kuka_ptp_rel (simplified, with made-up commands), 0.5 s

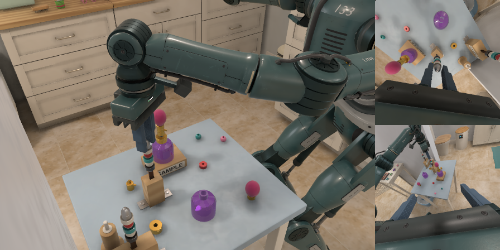R joints 73 56 -20 138 -83 85 38, 347 -135 357, 54 64 -55, 71 -69 -12, 110. L joints 96 23 -79 44 -96 103 166, 620 251 182, -1 1 -100, 56 83 0, 22. Torso joints 320. Base. Camera 606 738 590, -12 -78 -61, -99 17 -3

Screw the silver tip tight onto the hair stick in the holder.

L: PTP_REL {A1 0.21, A2 0.40, A3 -0.69, A4 0.92, A5 0.47, A6 -0.49, A7 -34.37}
L: GRIP(9.7)
